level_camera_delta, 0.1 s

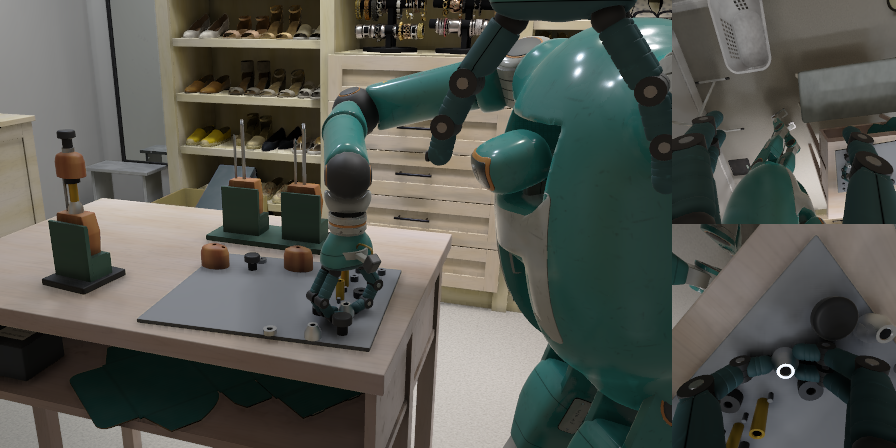R 18 457 926, 0 100 0, -83 0 -55, 18, tips 0 -19 129, 12 16 130, -12 17 130. L 142 85 417, 1 100 0, -87 1 49, 126, tips 0 75 145, 12 -74 147, -12 -74 147. Base. Camera 466, 0 31 95, 100 0 0

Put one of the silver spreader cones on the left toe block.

R500483500500500500485t500507497i500493497m500493497 L500500500 B500500500
